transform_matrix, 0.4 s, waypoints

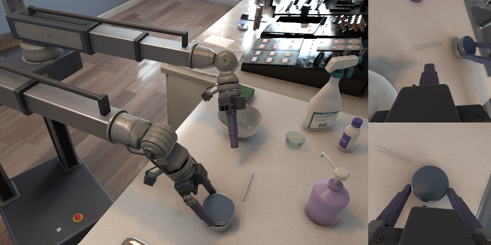R 893 239 51, 37 34 -86, 68 -74 0, 78. L 799 424 77, 56 -35 -75, 14 -86 50, 0. Camera 1172 -93 681, -58 50 -65, 65 76 1
right matrix: 0.638 0.677 0.367 0.893 0.584 -0.736 0.343 0.239 0.502 -0.004 -0.865 0.051; gripper: 0.078
left matrix: 0.817 0.138 0.559 0.799 0.381 -0.858 -0.346 0.424 0.432 0.495 -0.753 0.077; gripper: 0.000

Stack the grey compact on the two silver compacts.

right matrix: 0.657 0.670 0.345 0.895 0.594 -0.742 0.310 0.237 0.463 0.001 -0.886 0.046; gripper: 0.073
left matrix: 0.818 0.137 0.559 0.800 0.381 -0.858 -0.346 0.424 0.432 0.496 -0.754 0.078; gripper: 0.001
